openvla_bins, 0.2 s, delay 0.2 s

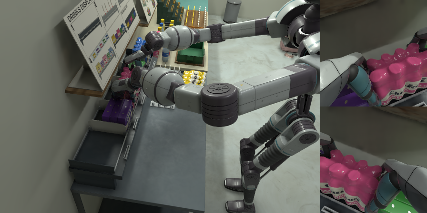R -170 -172 1476, -9 89 45, -99 -14 6, 64, tips 18 0 154, 20 114 155, 8 56 78. L -198 -50 1338, -3 53 84, 99 13 -5, 62, tips 14 -1 155, 21 -111 157, 8 -55 79. Base. Camera 1089, 5 -74 -67

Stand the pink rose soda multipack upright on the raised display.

128 128 128 128 128 128 109 125 97 128 125 159 130 128 128 128 128 128 128 128 128 128 106 123 155 127 126 103 129 128 128 128 128 128 128
